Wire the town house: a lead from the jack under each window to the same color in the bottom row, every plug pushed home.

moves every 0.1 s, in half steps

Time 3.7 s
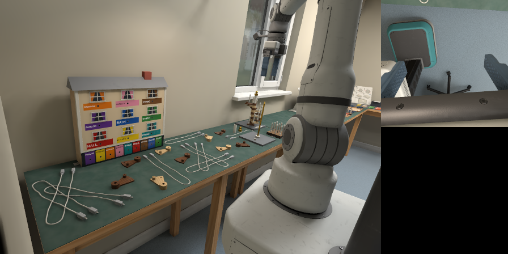C518 R584511473500600499564501577110e578440381

hold
B500500504
B500500516
B500500534
R497500500 B500500553
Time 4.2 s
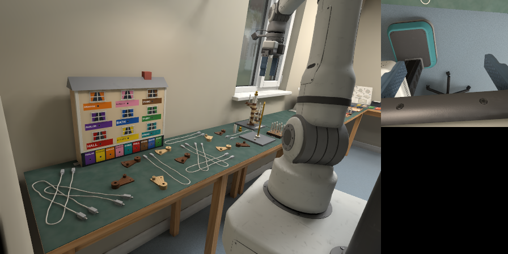C518 R581511473499600499562501578110e578440381

B500500570
R498500499 B500500584
R498500499 B500500593
B500500599
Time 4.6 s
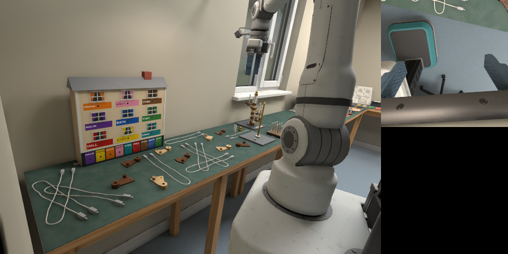C518 R562511470500600499549501587110e573440379

B500500599
B501501593
B500501581
B499500566
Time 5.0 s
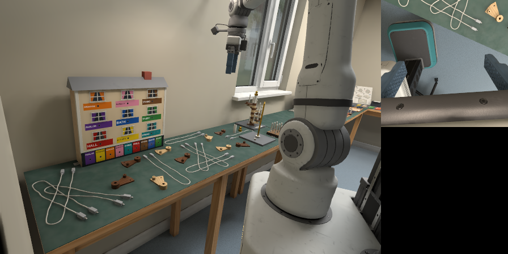C518 R540511463500600499531501595110e569440376

B500502546
R500500500 B503503528
B510502516
B522502509
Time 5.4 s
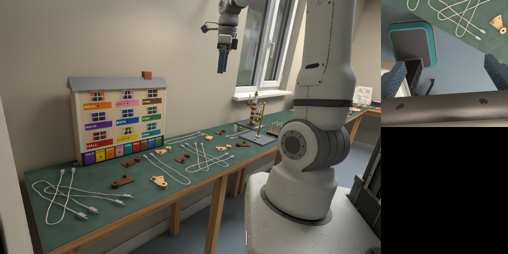C518 R531511460500600499524501597110e566440375

R496500502 B532502504
B536501499
B534500497
B527500496
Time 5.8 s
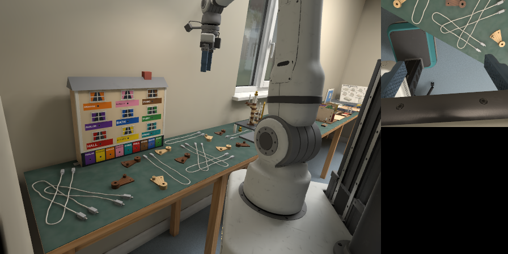C518 R515511462500600499523501597110e551440377

B515500496
B505500493
B501500486
B500500477
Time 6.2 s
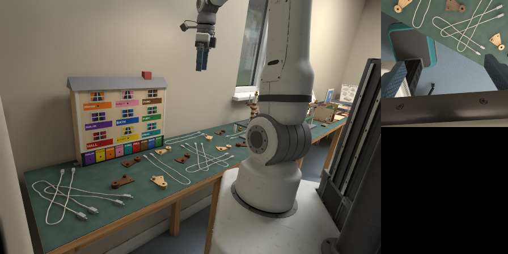C518 R513511463500600499523501597110e548440378

B500500466
R501502502 B500500453
B500500441
R501500502 B500499429
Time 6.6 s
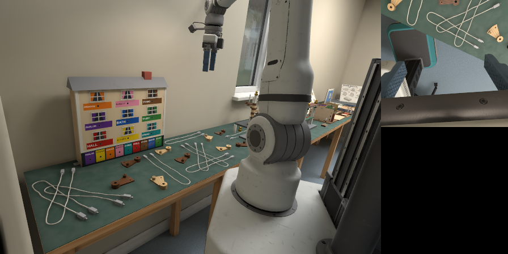C518 R521511468500600499531501595110e549440380

B500499419
B500499409
R502500499 B500499401
B500499393
